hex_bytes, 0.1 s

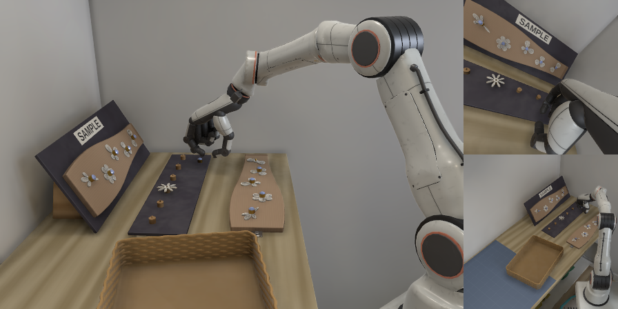R -69 429 1130, -1 100 -1, -93 0 37, 9, tips 24 45 155, 25 89 157, 9 62 106, -14 57 94, -30 55 85. Base. Camera 482, 0 35 94, 100 1 0

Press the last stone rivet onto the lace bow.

7458B28217FB8107C9F06800800800800800800800800800800800800800800800800800800
